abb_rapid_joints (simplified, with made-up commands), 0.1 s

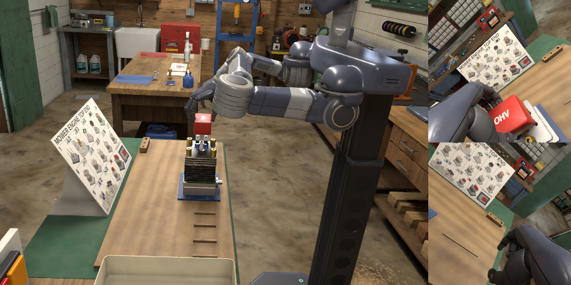R joints 94 79 -78 121 71 -73 26, 408 -344 225, 0 0 -100, 100 1 0, 24, tips 15 19 124, 15 74 125, 6 43 74, -9 41 66, -22 39 59. L joints 8 99 -81 101 63 -98 88, 445 -41 280, 0 1 -100, -100 2 0, 53, tips 15 -9 124, 22 -77 126, 5 -78 125, -12 -78 122, -27 -73 109. Torso joints 642. Base. Camera 456 1158 722, -4 -91 -41, -100 2 6
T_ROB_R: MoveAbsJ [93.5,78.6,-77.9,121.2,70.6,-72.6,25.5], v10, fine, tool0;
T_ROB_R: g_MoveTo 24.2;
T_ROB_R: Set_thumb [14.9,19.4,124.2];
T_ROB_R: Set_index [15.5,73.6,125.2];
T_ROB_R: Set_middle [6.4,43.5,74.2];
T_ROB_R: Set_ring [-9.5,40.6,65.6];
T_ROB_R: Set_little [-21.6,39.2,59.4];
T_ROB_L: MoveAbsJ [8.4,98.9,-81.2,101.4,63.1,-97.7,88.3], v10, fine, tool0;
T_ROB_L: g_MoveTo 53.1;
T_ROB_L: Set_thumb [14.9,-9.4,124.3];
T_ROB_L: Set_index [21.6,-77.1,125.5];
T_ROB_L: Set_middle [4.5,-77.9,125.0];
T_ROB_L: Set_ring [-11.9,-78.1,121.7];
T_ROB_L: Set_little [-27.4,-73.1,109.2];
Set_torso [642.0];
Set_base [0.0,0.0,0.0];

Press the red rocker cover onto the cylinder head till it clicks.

T_ROB_R: MoveAbsJ [93.5,78.6,-78.0,121.3,70.6,-72.6,25.6], v10, fine, tool0;
T_ROB_R: g_MoveTo 24.4;
T_ROB_R: Set_thumb [15.1,19.8,124.3];
T_ROB_R: Set_index [15.5,73.1,125.2];
T_ROB_R: Set_middle [6.4,43.7,73.7];
T_ROB_R: Set_ring [-9.5,40.7,65.6];
T_ROB_R: Set_little [-21.3,39.1,58.8];
T_ROB_L: MoveAbsJ [7.1,97.4,-82.8,101.4,61.5,-97.1,89.8], v150, fine, tool0;
T_ROB_L: g_MoveTo 38.6;
T_ROB_L: Set_thumb [16.7,-43.2,117.4];
T_ROB_L: Set_index [20.0,-57.0,120.6];
T_ROB_L: Set_middle [4.0,-68.6,123.0];
T_ROB_L: Set_ring [-12.4,-73.8,120.5];
T_ROB_L: Set_little [-27.0,-72.7,109.1];
